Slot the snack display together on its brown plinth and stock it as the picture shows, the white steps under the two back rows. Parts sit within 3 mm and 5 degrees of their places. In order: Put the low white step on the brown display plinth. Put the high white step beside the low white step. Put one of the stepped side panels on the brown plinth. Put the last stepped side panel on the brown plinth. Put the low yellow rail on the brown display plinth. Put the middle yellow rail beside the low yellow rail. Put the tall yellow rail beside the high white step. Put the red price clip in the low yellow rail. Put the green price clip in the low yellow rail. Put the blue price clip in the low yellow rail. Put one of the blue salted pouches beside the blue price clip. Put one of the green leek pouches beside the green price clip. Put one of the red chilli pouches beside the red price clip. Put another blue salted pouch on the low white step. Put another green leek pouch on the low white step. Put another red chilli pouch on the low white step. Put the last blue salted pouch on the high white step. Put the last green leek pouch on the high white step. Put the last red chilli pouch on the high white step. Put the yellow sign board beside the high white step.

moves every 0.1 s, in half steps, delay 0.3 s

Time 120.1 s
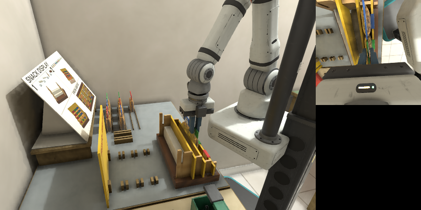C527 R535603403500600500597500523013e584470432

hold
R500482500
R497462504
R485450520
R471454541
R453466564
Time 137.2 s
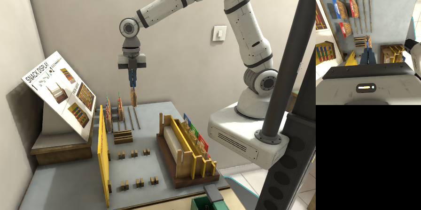C527 R479572444500600500597500523002e565477447

R592492447
R593496449
R593502449
R589510449
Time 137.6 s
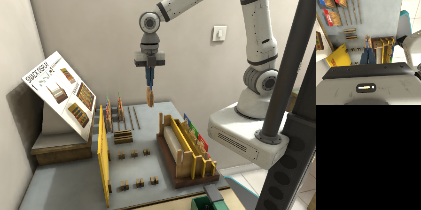C527 R498568433500600500597500523002e581470445

R580526453
R566536462
R543540475
R521534488
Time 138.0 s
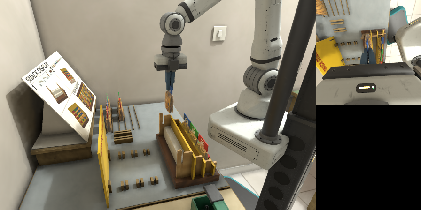C527 R517571423500600500597500523002e595467444

R505522497
R500508500
hold
hold
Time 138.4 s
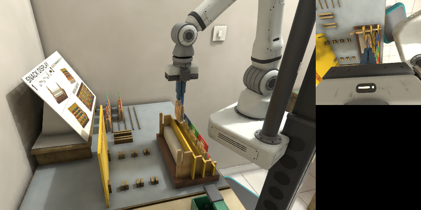C527 R523578420501600500597499523002e595467444

R500504500
R500512500
R500520500
R500528500
R500538500
